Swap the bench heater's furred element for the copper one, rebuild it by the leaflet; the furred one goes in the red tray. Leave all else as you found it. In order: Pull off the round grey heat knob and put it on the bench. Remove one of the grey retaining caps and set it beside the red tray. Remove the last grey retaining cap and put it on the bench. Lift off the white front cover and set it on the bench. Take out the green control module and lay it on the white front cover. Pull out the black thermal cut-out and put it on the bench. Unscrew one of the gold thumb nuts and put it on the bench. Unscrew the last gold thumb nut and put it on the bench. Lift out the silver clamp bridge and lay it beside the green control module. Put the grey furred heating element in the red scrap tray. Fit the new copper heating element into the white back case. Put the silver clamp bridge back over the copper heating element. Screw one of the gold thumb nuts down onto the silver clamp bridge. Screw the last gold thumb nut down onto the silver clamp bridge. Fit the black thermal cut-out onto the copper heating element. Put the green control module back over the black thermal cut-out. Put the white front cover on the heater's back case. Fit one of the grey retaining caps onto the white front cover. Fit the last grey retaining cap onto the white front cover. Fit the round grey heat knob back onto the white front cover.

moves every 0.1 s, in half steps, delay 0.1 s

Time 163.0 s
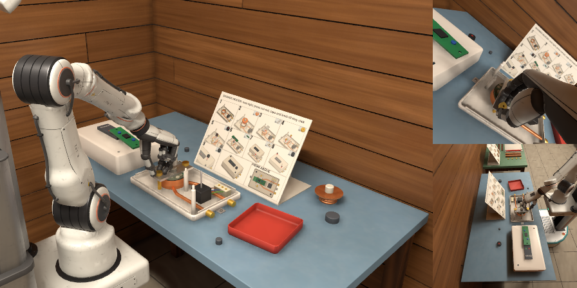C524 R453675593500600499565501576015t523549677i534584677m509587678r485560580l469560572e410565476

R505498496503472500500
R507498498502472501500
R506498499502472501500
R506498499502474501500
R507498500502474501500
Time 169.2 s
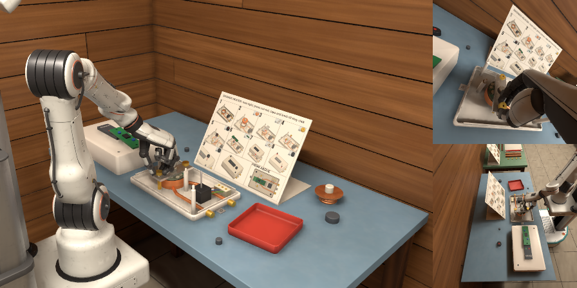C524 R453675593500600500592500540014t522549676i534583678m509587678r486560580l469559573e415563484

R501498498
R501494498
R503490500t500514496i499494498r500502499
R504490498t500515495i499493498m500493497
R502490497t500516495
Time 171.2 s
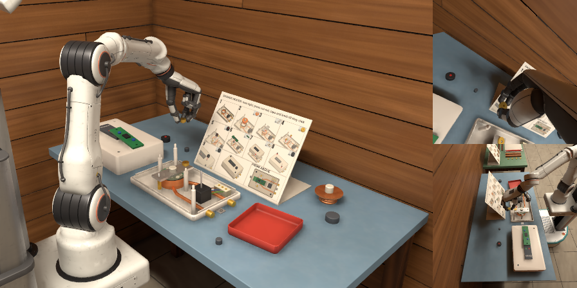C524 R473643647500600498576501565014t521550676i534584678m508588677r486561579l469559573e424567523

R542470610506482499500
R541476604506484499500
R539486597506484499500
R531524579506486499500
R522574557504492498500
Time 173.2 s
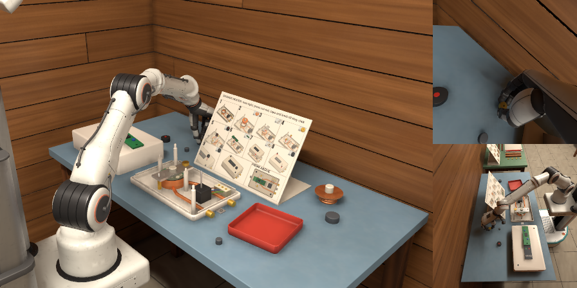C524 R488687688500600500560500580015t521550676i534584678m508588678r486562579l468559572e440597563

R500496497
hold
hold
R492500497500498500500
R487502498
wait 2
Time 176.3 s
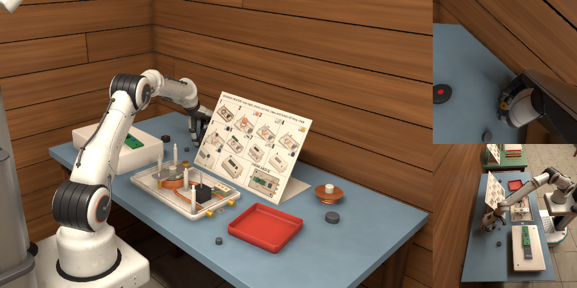C524 R487690688500600500559500581022t521546676i534588678m508592678r486562579l469560572e439598563

Rt501491500i500509500m501502500r500498506l501498505
Rt500498500i500503500m501498500r500497509l501498508
Ri500498500m500498500r500498507l501499506
Rt500502500l501499506
R500496497i500497500r500500503
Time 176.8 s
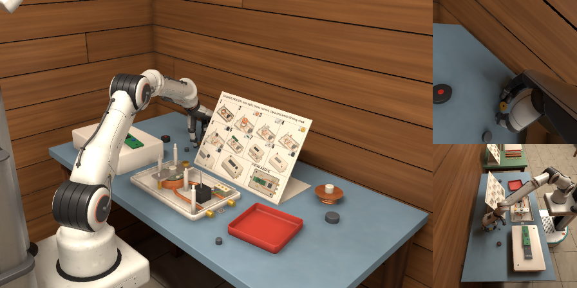C524 R487689687500600500559500581035t522538676i534596678m509594678r486557591l470556582e439597563

R500494497
Rr500500501
hold
R501496498
hold
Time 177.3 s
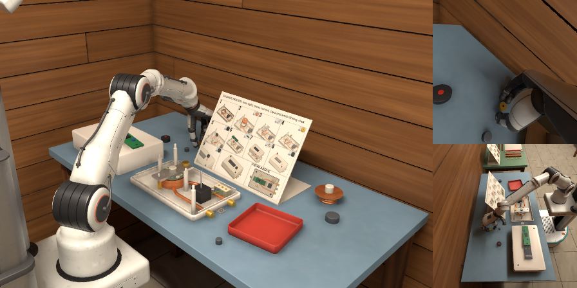C524 R487689688500600500559500581034t522539676i534593678m509594678r486557594l470556584e439597563

hold
R500482497
R500454497
R499420492501504498500
R496396482500510500500
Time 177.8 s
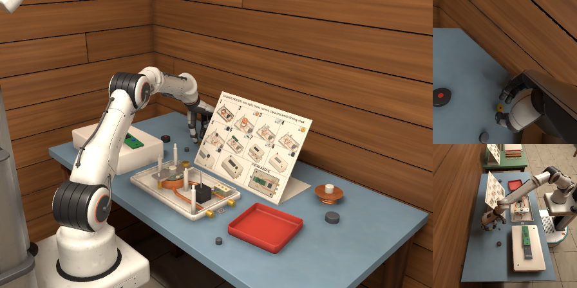C524 R487680687500600501560499580034t522539676i534593678m509594678r486557594l470556584e438594561

R495382476500516500500
R497376475498518499500
R496372472497520500500
R495372471497522500500
R491392458497530500500
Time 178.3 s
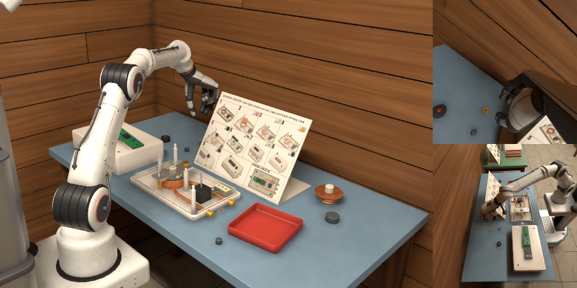C524 R486647680500600501574499568034t522539676i534593678m509594678r486557594l470556584e434587554

R489422439497540500500
R487462418497552500500
R483498400497560500500
R483520397496566499500
R486526409496572499500
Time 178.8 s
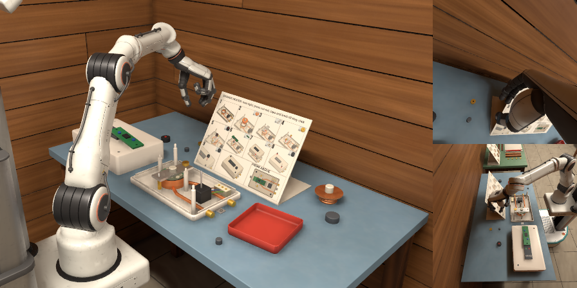C524 R482638659500600503597499524034t522539676i534593678m509594678r486557594l470556584e427577543

R488532413494576501500
R487538405493576500500
R485540398493576500500
R483540397494576501500
R485540401494576501500
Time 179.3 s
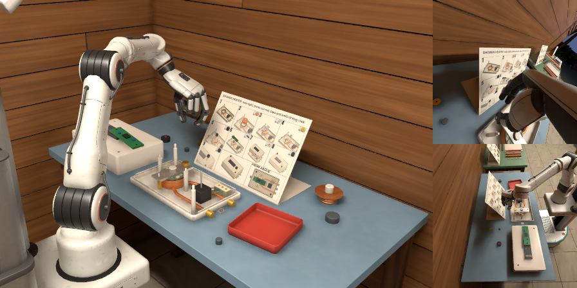C524 R478648634501600503589500454034t522539676i534593678m509594678r486557594l470556584e425575541

R487538408493574502500
R489548422495562504500
R490564430496546502500
R493564450496542502500
R497552478496550502500
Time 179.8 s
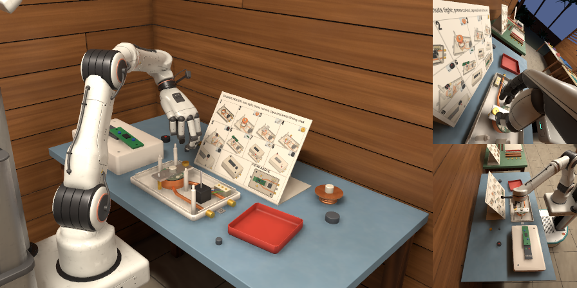C524 R475662614501600502552501415034t522539676i534593678m509594678r486557594l470556584e428576541

R500536493496562502500
R502522497496570502500
R500510497499574502500
R500508497502574501500
R500506497502576501500
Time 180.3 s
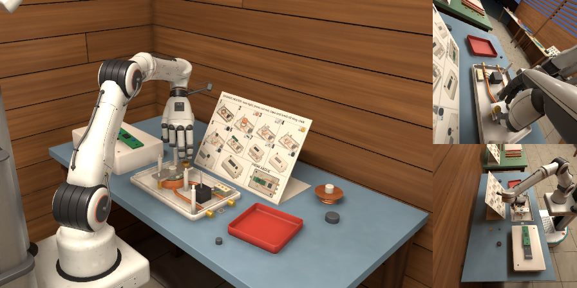C524 R475668614502600500489500401034t522539676i534593678m509594678r486557594l470556584e437586552

R502504497500574503500
R502504497500572503500
R500502497502570501500
R500502497502562501500
R500500497503552502500
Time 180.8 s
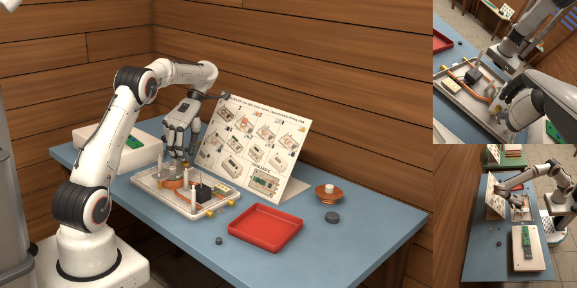C524 R475670614501600499430500429034t522539676i534593678m509594678r486557594l470556584e446589552

R500498497504540501500
R501498496503528500500
R501498496502518501500
hold
hold
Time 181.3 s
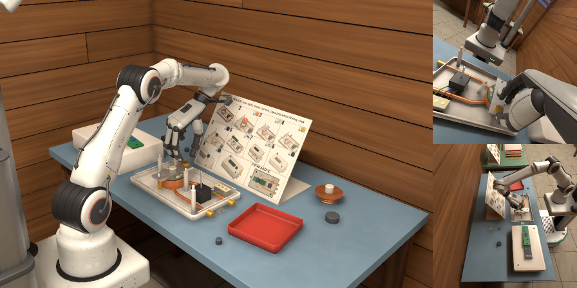C524 R475670614500600499415500448034t522539676i534593678m509594678r486557594l470556584e448588549

hold
hold
R501502498503500500500
R504506498503502500500
R502508497
R500508497
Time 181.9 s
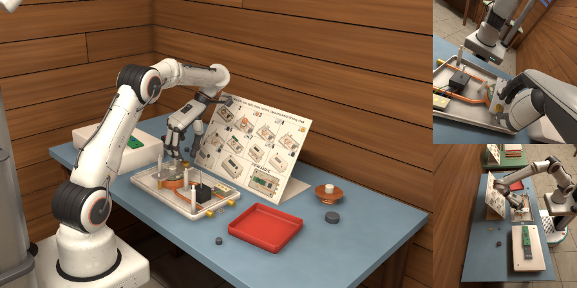C524 R476671614500600501414501448034t522539676i534593678m509594678r486557594l470556584e449588549

R500508497
R500508497
R500510497
R500510497
R500508497
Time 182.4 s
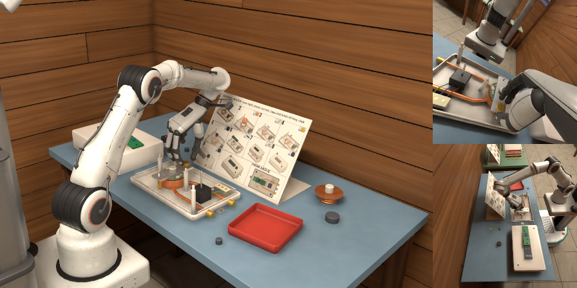C524 R476674614500600501414501448034t522539676i534593678m509594678r486557594l470556584e449588549

R500508497
R500510497
R500510497
R500508497
R500498497
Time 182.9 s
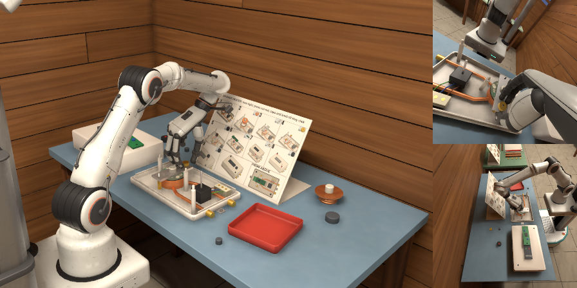C524 R476677614500600501414501448033t522539676i534593678m509594678r486557594l470556584e449588549

hold
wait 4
Rt500503500i500497500m500497500
Rt500504500i500496500m500496500
R501498498i500495500m500495500
Rt499504500i500495500m500495500
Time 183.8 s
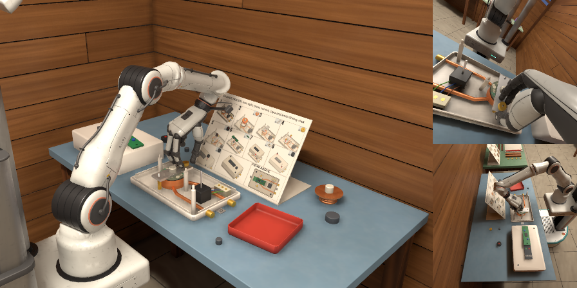C524 R476676614500600501414501448027t522542676i534590678m509591678r486557594l470556584e449588549

Ri500495500m500495500
Rt500503500i500495500m500501500
Rt500504500i499500500m500501500
Ri500501500
Rt500504500
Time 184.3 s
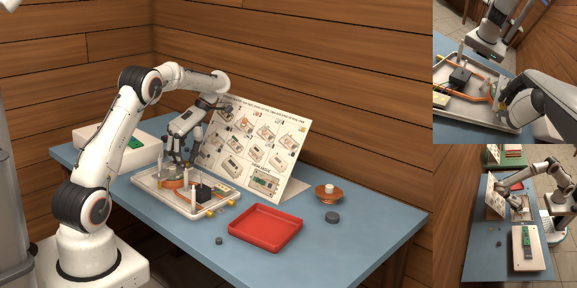C524 R476676614500600501414501448020t521547676i534587678m509589678r486557594l470556584e449588549

Rt500499500i500498500m500499500
Rt501506498i499495498m500496498r500500498l500500499
Rt501512496i498492497m500493497r500500496l500500496
Rt502517495i498491497m500492497r500500496l501500496
Rt501515495r500500496l501501496
Rr500500496l501501496
Rr500500496
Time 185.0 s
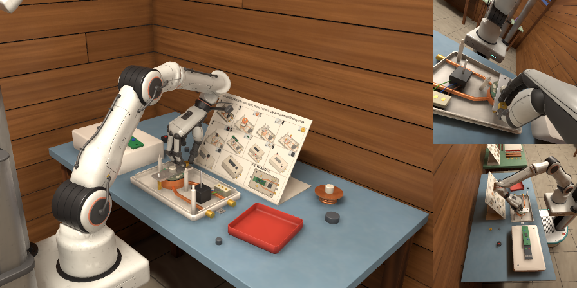C524 R476676614500600501414501448016t522549676i533586678m509587677r486557589l470556580e449588549

Rt501514496r500501496l500501497
Rr500501496l500501497
hold
Rm499493497r499501497l500501497
hold
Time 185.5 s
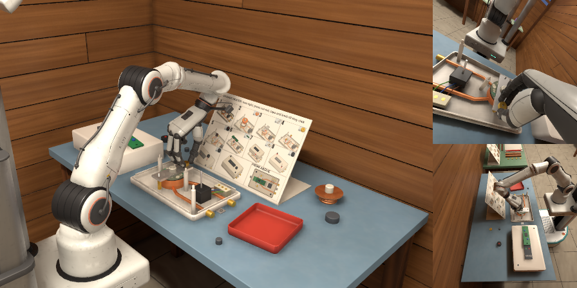C524 R476676614500600501414501448016t522549676i533585678m509587677r486558583l470558575e449588549

R500498497500488500500t501519494i499489497m499491497r499502498l500501498
R500498497500454500500t502521493i498488496m500490496r500502498l500501499
R497498498500422500500
R497498498498404499500t502523492m500490495r500502499
R497498498498396499500m500490496
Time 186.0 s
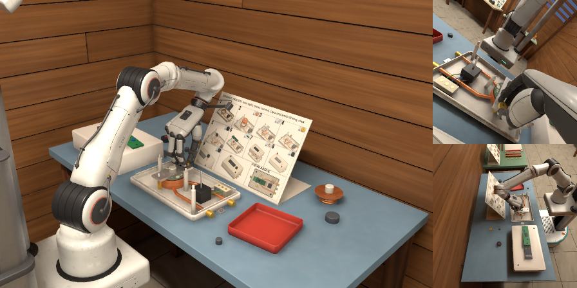C524 R476676614499600502442501418015t521549676i533584678m509586677r486560580l469559573e444590554

R497498498498390499500
R498498496498392496500
R498498496498390496500
R498498496500390497500
R499498494500394497500
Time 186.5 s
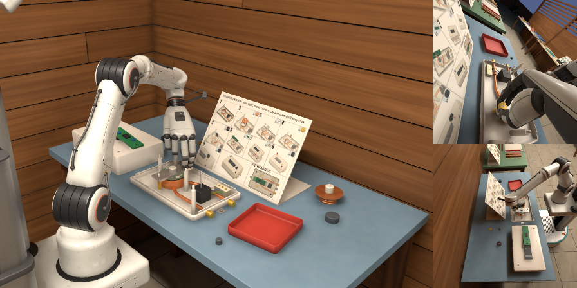C524 R475676614499600501541501409015t521549676i533584677m509586677r486561580l469559572e429579545

R499498494500392497500
R499498494501392498500
R499500494501394498500
R499500494501398498500
R499500494503402500500
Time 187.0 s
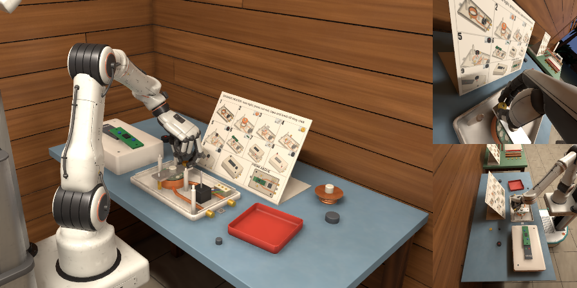C524 R475676614499600499599500487015t521549676i533584677m509586677r486561580l469559572e421566520

R499500494503414500500t501513496i499494498m499495498
R499500494503428500500t500501500i500499500m500499500
R500500497504434501500t500499500i500501500m500501500
R500500497504444501500t500498500i500501500m501501500
R500500497503486500500t500498500i500502500m500502500
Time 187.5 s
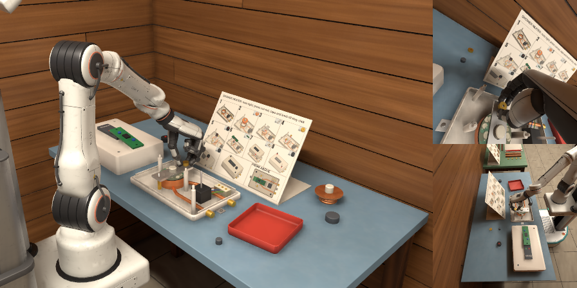C524 R475676614500600499582501557018t521547676i534585678m509588677r486561580l469559572e419563505

R500498497503536500500t500498500i500502500m500502500
R500498497503558500500t500494500i500506500m500506500r500499502l500499502
R501496498500568500500t500493500i500507500m500506500r500499505l501497507
R502496501498582499500t500495500i500505500m500503500r500498505l500498505
R502496501498594499500r500498509l501498507
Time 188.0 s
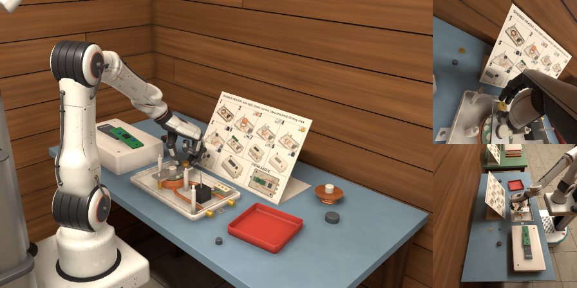C524 R475676613500600501598500521032t521541676i534593678m509595678r486560583l469557577e420564514

R500498500497600500500m500498500l501499506
R502498501497604500500r499501505
R502500501497606500500r500500503
R501502498497606500500l500500501
R501502498499606502500
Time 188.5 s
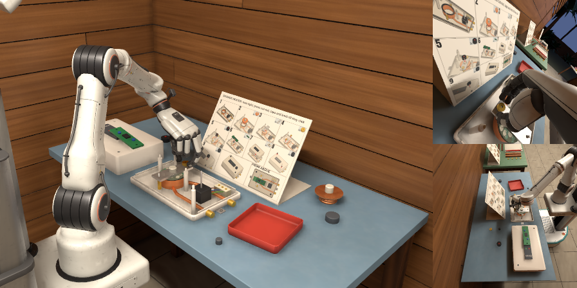C524 R475675614501600501573500432032t521540676i534593678m509593678r486558592l470556584e427575540

R503502500499610502500r500499502
R503502500499610504500r500499501l501500501
R502504497499608504500
R502504497500608503500
R502502497502610501500t500501500i500498500m500498500
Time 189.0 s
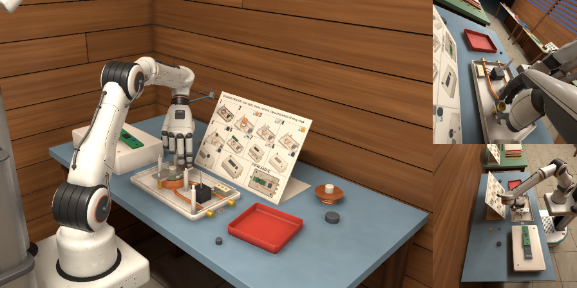C524 R475676614501600500478500402032t521540676i534593678m509593678r486557594l470556585e441589554

R502500497502602501500t500504500i500496500m500495500
R501500496500594503500
R500500497502566504500t500503500i500496500m500495500
R501498498503530502500t500503500i500496500m500495500
Rt500503500i500496500
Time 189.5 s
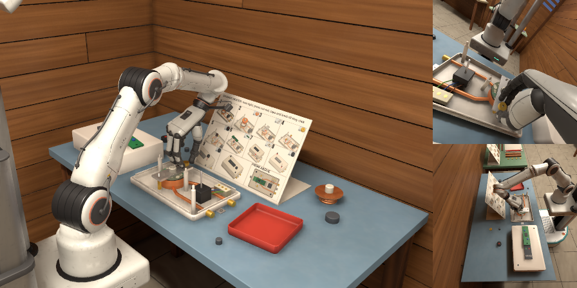C524 R475676614500600498415499447023t521543676i534589678m509587678r486557594l470556585e449589550

Rt500503500i500496500m500501500
R501498496503474500500t500503500i500496500m500501500
R501498496503436500500t500499500i499500500m500499500
R498498499502410501500t501509498i499496499m500493498r500500498l500500498
R497500500500396500500t501518494i498492497m499489496r500500496l500500496
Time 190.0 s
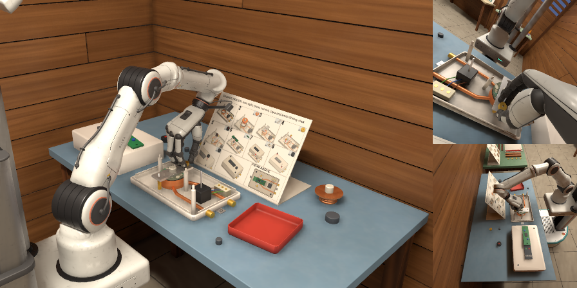C524 R476676614500600501435501424020t522545676i534586678m509587678r486557594l470556585e445590553

R498500499500394497500t502524492i498488496m499488495r500500496l501500496
R500500497498390496500r500500496l501501496
R500498497498392496500t500522493i498488496m500489496r500500496l501501496
R500498497500392497500m500490496r500500496
R500498497500394497500r500501496l500501497
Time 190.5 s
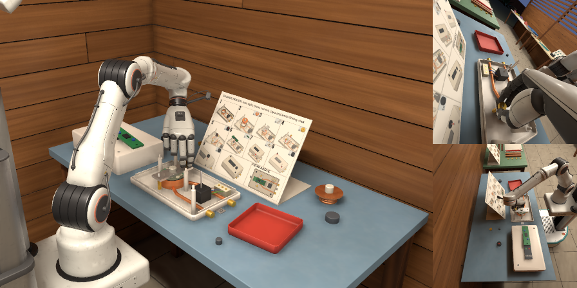C524 R475676614499600501532501405014t523548676i533584678m508583677r486557587l470557578e431580547

R498498496500394497500t500523492r499501496l500501497
R498498496500392497500
R498500496501398498500r499501496l500501497
R498500496503400500500
R498500496503404500500
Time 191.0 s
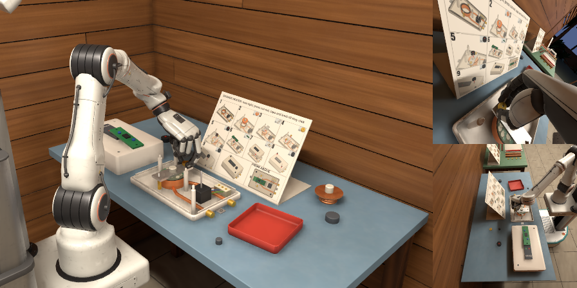C524 R475676614499600499597500478014t523548676i533584678m508583677r486558582l469558574e422567523

R498500496503408500500t499518494i499491497m500492496r500501499l500501499
R498500496503420500500t500507498i499497499m500497499r500501500l500501500
R498500496504434501500t500499500i499500500m499500500r500500501l500500501
R500500497503440502500t500498500i499501500m500501500
R500500497503452502500t500497500i500501500m500501500
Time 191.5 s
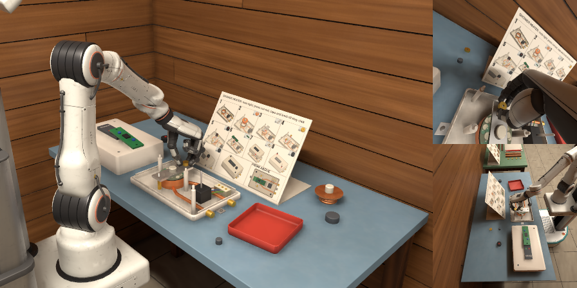C524 R475676614500600499584500554017t523548676i533586678m508585678r486558581l469559574e419563505

R500500500504478501500t500497500i500501499m501502499
Rt500495500i500505500m500506500r500500501l501499501
R500498500502502501500t499494501i500507500m501508500r500499506l501497504
Rt499493501i500505500m501508500r500499505l500499503
Rt499494501m501504500l501497505
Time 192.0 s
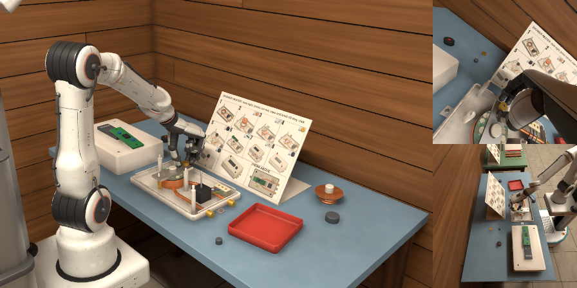C524 R474676614500600500575500567029t522542676i533592678m509592678r486557585l469557577e419563504

R502500497500512500500m500500501r500500503l501498504
R502500497500538500500m500498500l501498504
R501498498500556500500t499498500r500500503
R503498500498562499500r500500503l501500502
R503498500498574499500t500501500r500500503l501500502
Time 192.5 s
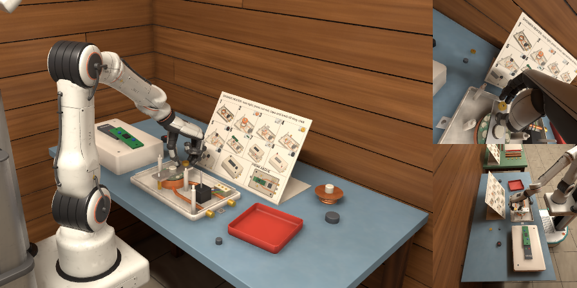C524 R475676614500600501591500541035t521537677i533593677m509593678r486557590l470555582e420564509

R502496501498588499500t500503500r500500503
R502496501498596499500l500501502
R502498501497600500500r500500502
R500498500497604500500t500501500
R500500500496608502500
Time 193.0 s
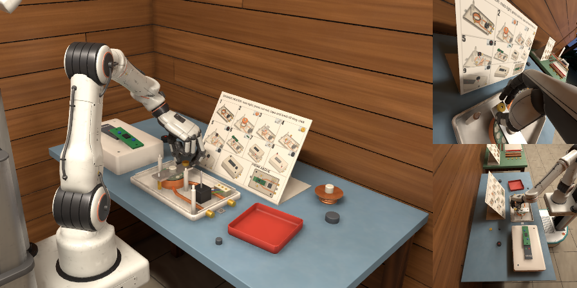C524 R476675614500600502590500457032t521539677i533593677m509593678r486557594l470555585e424571533

R500502500496608502500
R500502500499608502500
R500502497499610502500
R501502498499610504500
R501502498500608503500
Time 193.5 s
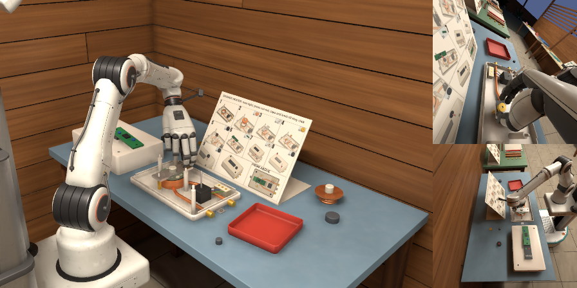C524 R475675614501600500509500400032t521540677i533593678m509593678r486557594l470555585e437586553

R501502498500610503500
R500502497500606503500t500505500i500497500m500496500
R500502497500596503500
R500500497503582502500t500505500m500496500
R500496497503548502500t500504500i500497500m500496500
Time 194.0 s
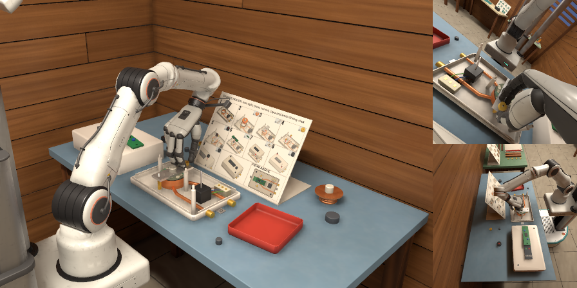C524 R476677614501600498423500436025t521544677i533590678m509589677r486557594l470555585e448590551

Rt500504500i500497501m500496501
Rt500501500i500497500m500496500
R500498497503492500500t500499500i500496500m500495500
R500498497503456500500i500494500m500500499
R500498497502420501500t500506499i500499500m500498499r500500499l500500499
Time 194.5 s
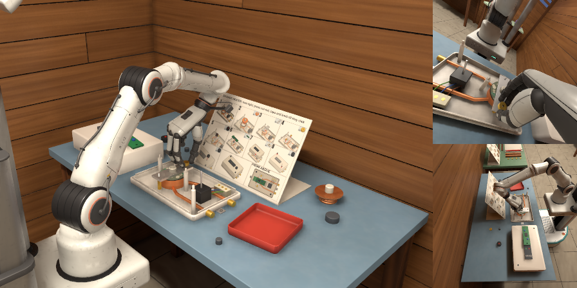C524 R476676614500600500419500442019t521545677i533586678m509585678r486557594l470555585e448589551

R501500498500404500500t501512497i499497499m499495498r500501496l500501497
R501500498498396499500t501518495i499494497m499492497r500500496l501500496
R500500497498390496500t501517495i499492497m499491497r500500496l501501496
R500500497498392496500t501517495r500500496l501501496
R500498497500392497500r500500496
